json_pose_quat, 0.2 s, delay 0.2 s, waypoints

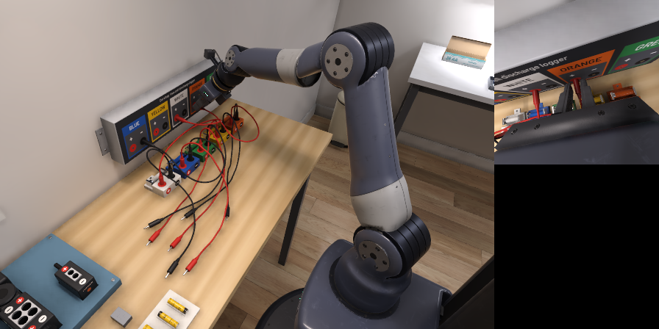R 675 -181 121, 62 1 -78, 2 -100 1, 17. Base. Camera 146 486 625, 35 -67 -66, -86 -51 7
{"arm": {"position": [0.675, -0.181, 0.121], "rotation": [0.001, -0.944, -0.012, -0.329], "gripper": 0.017}, "base": [0.000, 0.000, 0.000]}

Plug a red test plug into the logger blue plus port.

{"arm": {"position": [0.676, -0.180, 0.135], "rotation": [0.002, -0.945, -0.019, -0.326], "gripper": 0.030}}
